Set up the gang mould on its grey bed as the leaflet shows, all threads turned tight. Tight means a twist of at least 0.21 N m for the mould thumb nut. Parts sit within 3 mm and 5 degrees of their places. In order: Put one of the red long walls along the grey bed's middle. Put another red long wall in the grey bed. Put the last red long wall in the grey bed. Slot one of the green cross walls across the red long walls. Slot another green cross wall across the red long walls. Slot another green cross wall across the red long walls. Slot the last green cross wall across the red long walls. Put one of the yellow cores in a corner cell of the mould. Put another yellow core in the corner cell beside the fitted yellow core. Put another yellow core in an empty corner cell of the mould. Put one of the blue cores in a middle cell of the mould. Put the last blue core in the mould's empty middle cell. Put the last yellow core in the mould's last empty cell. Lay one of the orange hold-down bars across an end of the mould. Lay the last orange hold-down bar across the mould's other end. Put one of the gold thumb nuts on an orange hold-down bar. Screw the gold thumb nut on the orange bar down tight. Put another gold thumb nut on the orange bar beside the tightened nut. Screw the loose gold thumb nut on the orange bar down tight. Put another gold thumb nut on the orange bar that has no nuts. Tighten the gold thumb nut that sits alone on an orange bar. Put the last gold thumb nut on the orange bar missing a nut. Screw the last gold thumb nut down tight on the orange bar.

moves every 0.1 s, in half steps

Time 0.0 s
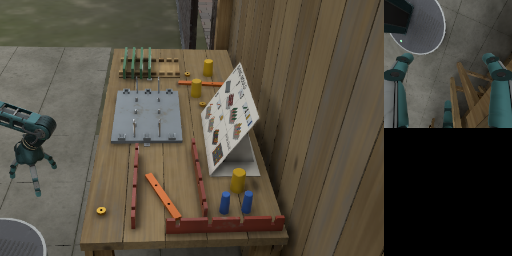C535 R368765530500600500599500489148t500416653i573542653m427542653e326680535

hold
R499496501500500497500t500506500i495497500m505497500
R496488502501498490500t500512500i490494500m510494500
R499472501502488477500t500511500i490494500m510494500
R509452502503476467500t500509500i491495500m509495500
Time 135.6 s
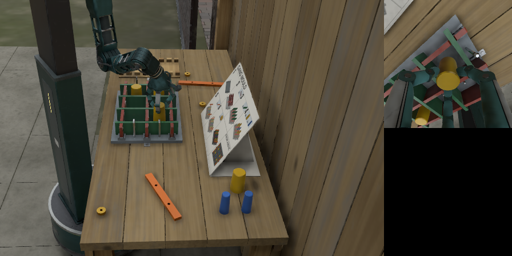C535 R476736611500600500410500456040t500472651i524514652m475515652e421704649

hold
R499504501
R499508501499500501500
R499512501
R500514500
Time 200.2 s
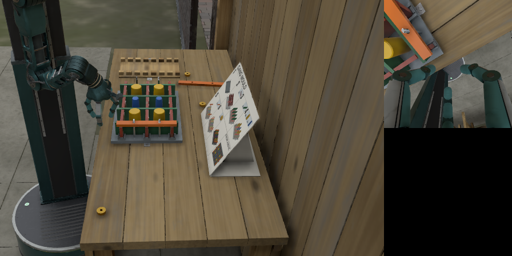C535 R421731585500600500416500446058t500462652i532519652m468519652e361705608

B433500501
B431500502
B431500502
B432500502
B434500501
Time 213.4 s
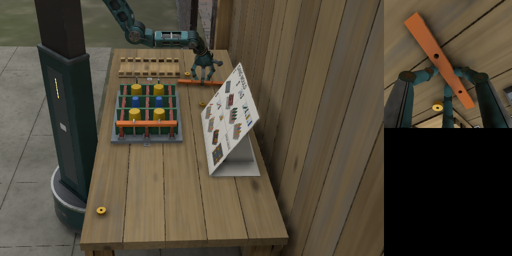C535 R524757712500600500412500452041t500469653i520512655m473516654e443694702

R480426490499498499500
R459410479
R430414466500498500500
R409430455501496501500
R396448448
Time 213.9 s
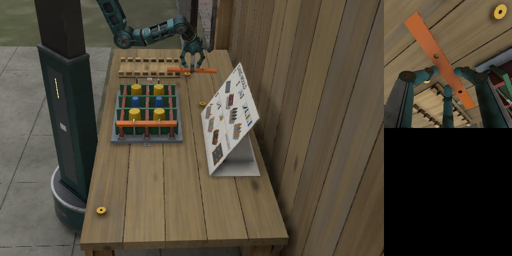C535 R507737704501600500413501450040t500469653i520512655m473516654e431700699

R390460446500496503500
R386472445500494503500
R384480443500494503500
R383488442500494503500
R384492443
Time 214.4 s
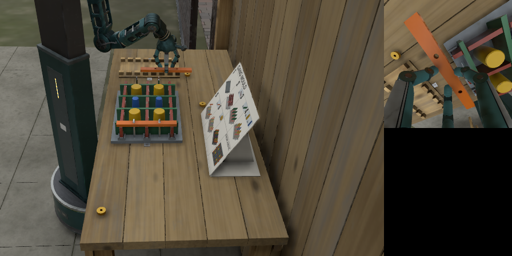C535 R476731688500600501416501446040t500469653i520512655m473516654e409705699

R393496448500496500500
R409500455
R439510469
R467516483
R487514494
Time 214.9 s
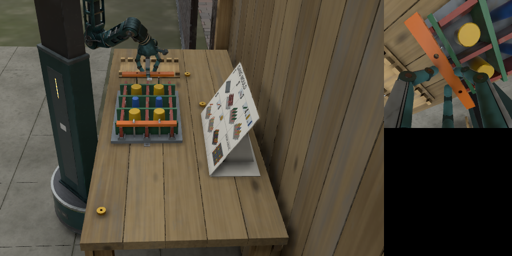C535 R458733680501600501417501445040t500469653i520512655m473516654e396705705

hold
R500500500
hold
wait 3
R499500499499498501500
R497502500497498503500
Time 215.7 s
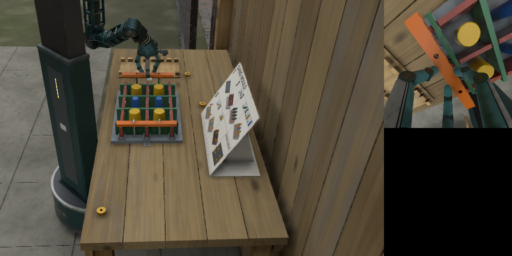C535 R458733680500600501417500444040t500469653i520512655m473516654e396705705

R499506501499498501500
R499508501
R499510499
R500510500
R500510500
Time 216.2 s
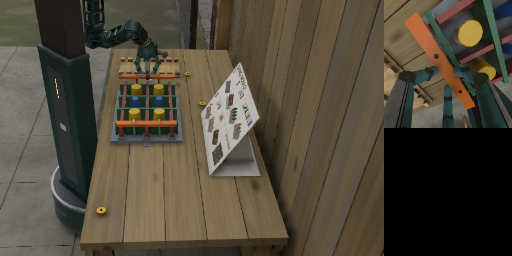C535 R458736680499600500417499444040t500469653i520512655m473516654e395704706

R500510500
R500508500
hold
hold
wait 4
R500498500499500499500
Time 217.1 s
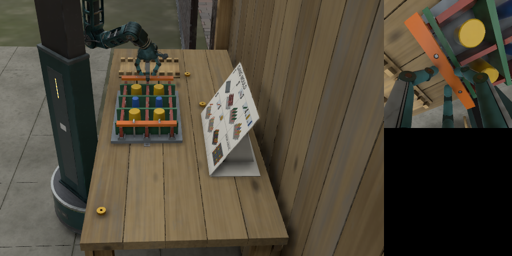C535 R458738680499600500417500444040t500469653i520512655m473516654e394704706

hold
R500502500
R500504500
R500506500
R500506500
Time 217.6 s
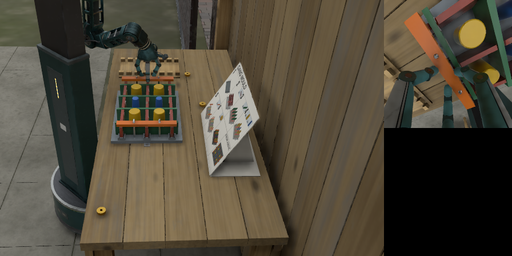C535 R458739680500600499417500444040t500469653i520512655m473516654e394704707

R500508500
R500510500
R500510500
R500510500
hold
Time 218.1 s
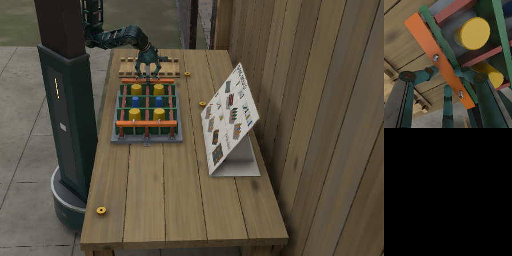C535 R458741680500600499417500444040t500469653i520512655m473516654e393704707

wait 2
Rt500500499i493496497m500500499
Ri498499499
Rt500499500i501500500m499500500
R499496501i501501500
R500482503t500498501i501501500m498501501
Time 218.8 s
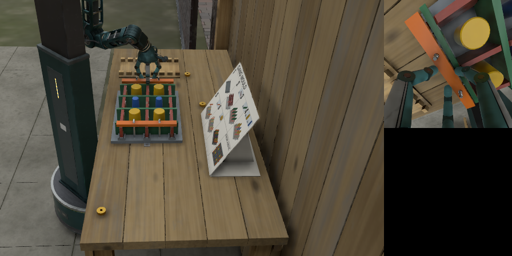C535 R458741680500600499417500444044t500468653i522513655m472516654e393704707

R503468511t500497500i502501499m498501500
R513468542500494500500t500495500i505503499m495503500
R525476577500486500500t500492499i512507498m493504499
R540488599500478500500t500496499m496502499
R553496608501474499500t500500499i507504499m500500499
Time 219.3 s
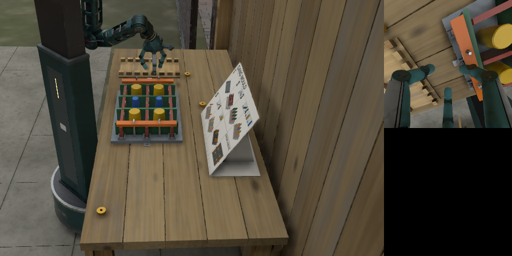C535 R465735697500600499425499434061t500461653i532518653m466520653e393704704

R566500609503470500500i502501499
R577502603503468500500
R588504594501466499500
R596508585501466499500
R605518574503470500500
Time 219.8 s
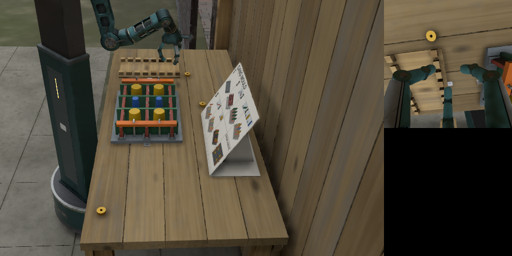C535 R487736723500600499448499415058t500463652i532519652m468519653e414704702

R605530563503472500500
R589546545501478499500
R568560527501486499500
R539558511501492499500
R514546502
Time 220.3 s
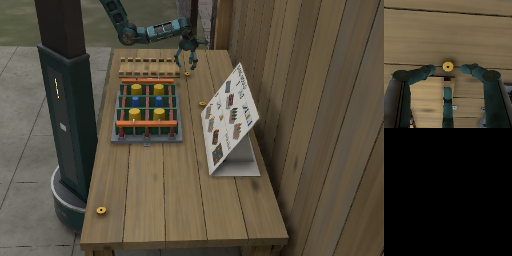C535 R505749732499600499461499408058t500463652i532519652m468519653e433699706

R501526499
R500508497
hold
hold
hold
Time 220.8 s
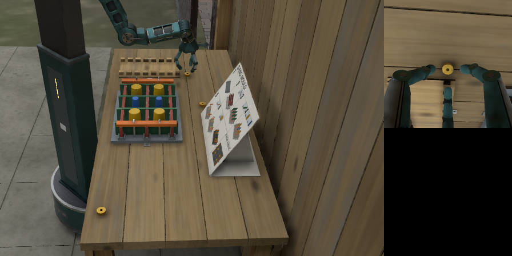C535 R505751732500600500461500408058t500463652i532519652m468519653e433699706

hold
R500506500t500502500i498499500m503498500
R500512500t500505500i496498500m505497500
R500518500
R500520500t500505500i496498500m505497500
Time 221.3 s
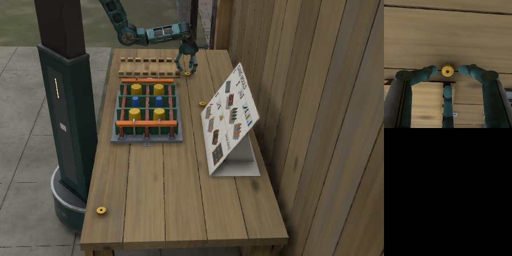C535 R505754732500600500461500408050t500467652i529517652m472516653e433699706

R500522500t500501500i499500500m501499500
R500524500t500505499i493496498m507496498
R500520500t500502500i498499500m501499500
R499518501t500503499i496498499m503498499
R499514501t500508498i491495497m507496498
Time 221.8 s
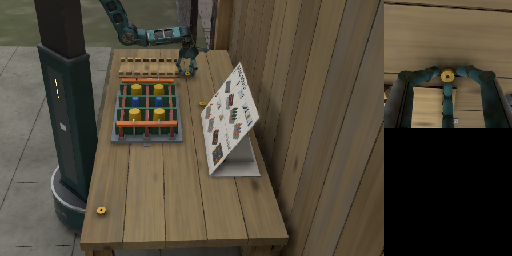C535 R506759732500600500461500408037t500471652i525514652m480512650e433699706

R497514500t500500501i500500501m495503502
R497512500501500499500t500498501m492504503
Ri505503502m490506503
Rm490506503
Rm490506503
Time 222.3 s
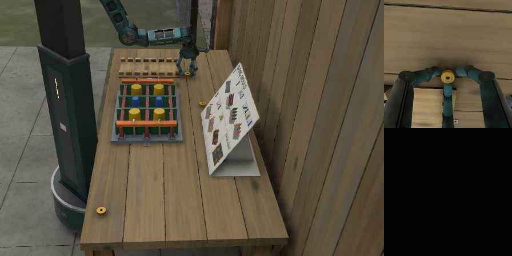C535 R506759732500600500461500408040t500471652i525515652m478513651e434698706

Rt500503500i498499500m496502503
Rt500505500i496498500m500500502
Rm501499501
Rt500505500i496498500m502499501
Rt500505500i496498500m502499501
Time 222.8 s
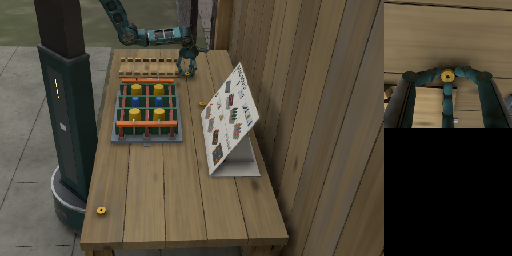C535 R505759732499600500461500408031t500477652i521512652m480512652e434698706

Rt500505500i496498500m502499501
Rt500505500i496498500m503498501
Rt500500501i496498500m499500500
Rt500499500i496498500
Rt500502500i499499500m501499500
Rt500508497i494496497m507496498
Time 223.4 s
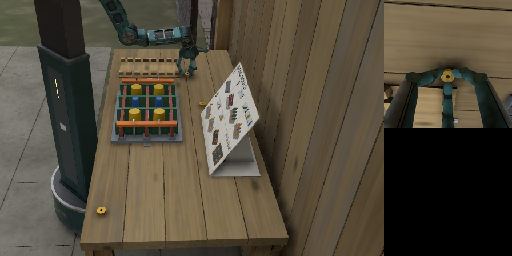C535 R505759732499600500461500408025t500480653i517510653m480511652e434698706

hold
R497510500m508495497
R496498499i494496497m506496498
R491482492
R491466465501504499500m504497499
R494456435501508499500t500503499i496498498m504498498
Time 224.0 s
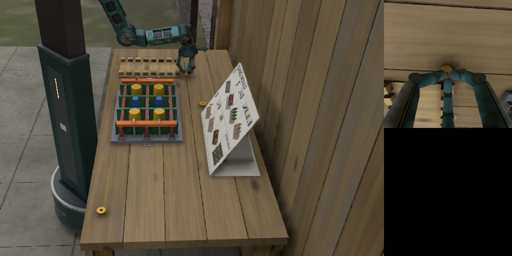C535 R504755729500600501460501408011t500487650i511506650m487507650e431699705

R503456405499512499500t500503499i496498498m504498498
R510460385497514500500t500497502i503502503m497502502
R515466376497516500500t500500503i502501504m498501504
R515472373497516500500i502501503m498501503
R510476374497514500500t500503501i498499501m502499501
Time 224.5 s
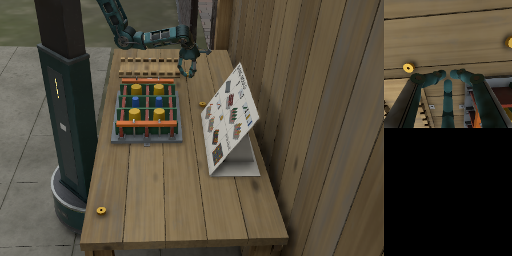C535 R507745699501600500448500414011t500487653i512507652m487508652e433699695

R503478384497514497500t500505500i496498500m504498500
R501488433t500506500i496498500m504498500
R501496482t500505500i496497500m504498500
R500502503499500501500t500504500i495497500m504498500
Rm504498500
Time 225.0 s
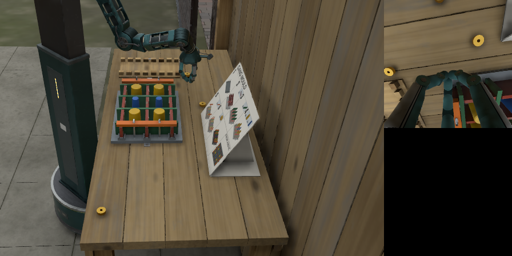C535 R507742683502600499443500418001t500493653i508505653m491505653e435697690

Rm505497500
Rt500506497i493496496m505497497
Rm505497497
hold
R500500503m505497497
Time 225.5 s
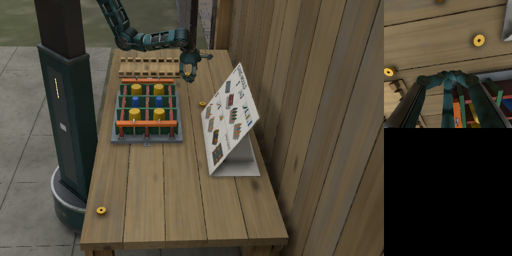C535 R507742683502600498443500418000t500493654i507504654m492504653e435697690

R502496515500492500500t500500498i498499497m500500498
R504490534499480501500t500487499i510506499m490506499
R508490559499468501500t500480500i518510500m483510500
R508496583500456503500t500481500i518510500m483510501
R505502602500446503500t500487500
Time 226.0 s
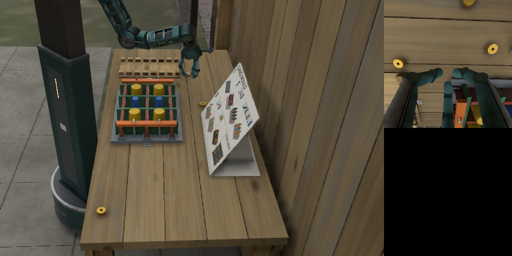C535 R509741695501600498463499407031t500476653i520512653m479512652e438696693

R500504613500440503500m495503500
R494508616501438501500
R488516614503438500500
R483526598504446501500
R481532580503458503500
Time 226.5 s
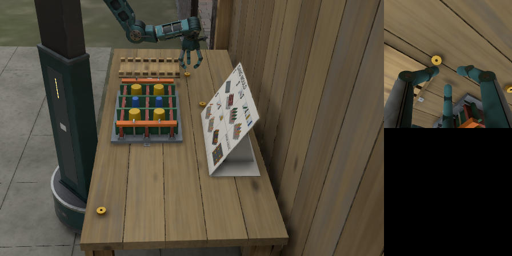C535 R506744725500600499518499402043t500470653i526515652m474515652e444694704

R487536547501476501500
R495536517501490499500
R499522501
hold
hold
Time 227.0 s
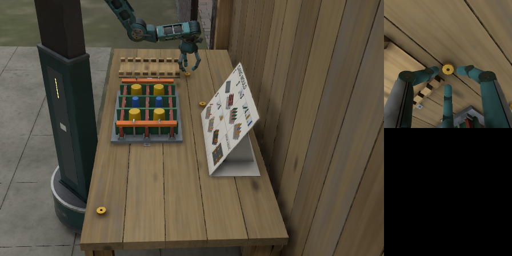C535 R505751732500600500530500405043t500470653i526515652m474515652e444693706

R500500500
hold
hold
hold
R500506500501500501500
R500514500
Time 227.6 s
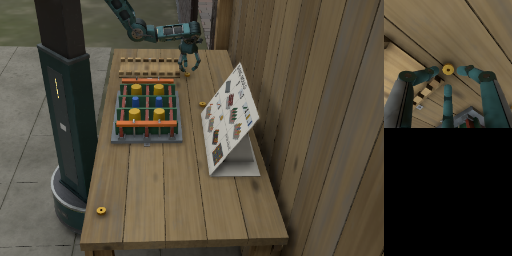C535 R505752732500600501530501404043t500470653i526515652m474515652e444693706

R500518500
R500520500
R500522500
R500522500
R500520500
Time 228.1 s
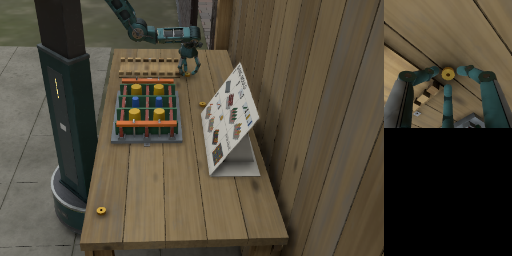C535 R505758732500600500530501404043t500470653i526515652m474515652e445693706

R500518500
R500512500
R500508500
hold
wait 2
Rt500506500i496498500m504498500
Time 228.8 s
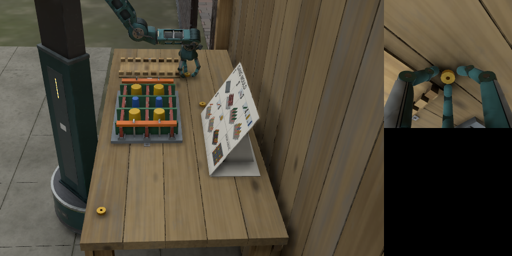C535 R505760732500600501530501404043t500470653i526515652m474515652e445693706

hold
Rt500506500i496498500m504498500
Rt500506500i496498500m504497500
Rt500505500i496498500m504498500
Rt500506500i496498500m504497500
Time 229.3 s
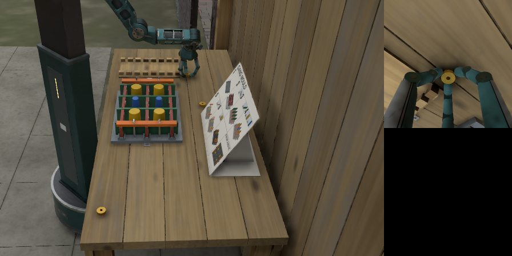C535 R505760732500600501530501404029t500479653i520512652m480512653e445693706

Rt500506500i496498500m504497500
Rt500501500i498499500m501500500
Rt500509495i488493494m512493494
Rt500518490i477487486m523487486
Rt500525486i470483479m530483479
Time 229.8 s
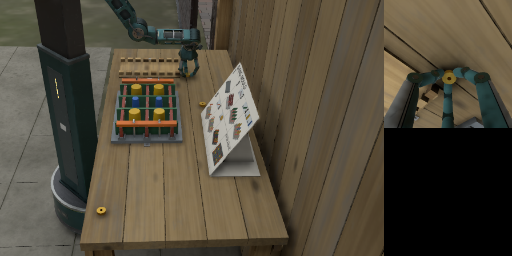C535 R505760732500600501530501404023t500483652i518511652m482510652e445693706

Rt500520489i474485483m525486483
R500486500m524486485
R499464499
R497440486500506500500
R493420466500514497500
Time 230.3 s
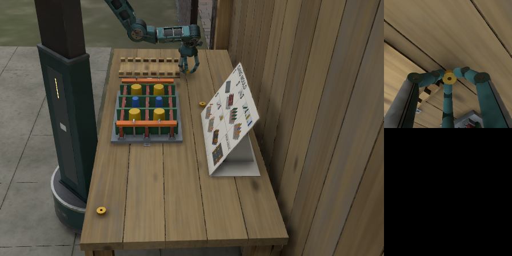C535 R504753731500600501528501404022t500483652i518511652m483510651e444694706

R487414440500524497500i472484482m526486484
R482424413500536497500t500522487i470483479m528485481
R478440393501546499500m528485481
R476454384500550500500m528485481
R474468377500552500500m528485481
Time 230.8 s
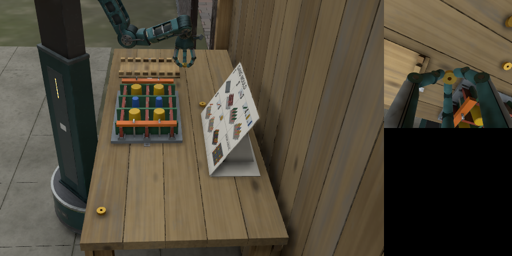C535 R500735707503600501494501400022t500484651i518511652m483510651e435698697

R476478375499554501500
R474484374499552501500t500521488m528485481
R474488374499550501500m528485481
R474494374499546501500m528485481
R476498372499542501500m528486481
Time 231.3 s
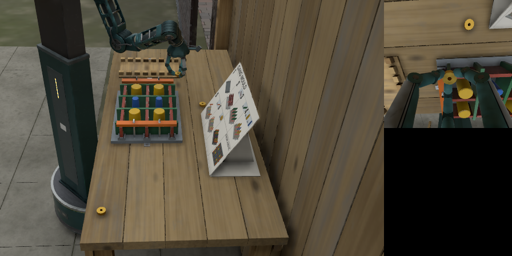C535 R493730673503600500449501414022t500484651i518511652m483510651e429699686

R476498372497538500500m529486481
R477498374497532500500m529486482
R474500374499528501500i469483479m529486482
R474500374500524503500m529486481
R474500374499518501500i469483478m529486481
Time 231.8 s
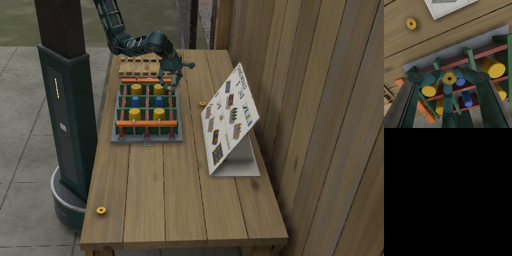C535 R486730638501600500426501433022t500484651i518511652m483510651e429695672

R476500375499514501500i469483478m529486481
R476500375499510501500i469483478m529486481
R474498374499506501500i470483479m529486481
R476498381500504503500i470483479m529486481
R479500395m529487481
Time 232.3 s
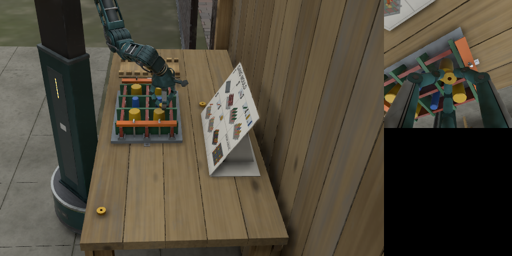C535 R479730604500600500420500440022t500484651i518511652m483510651e432681650

R484506423i469483478m529487481
R491514457i469483478m529487481
R496514483i469483478m529487481
R498508496i469484478m529487481
Ri469484478m529487481
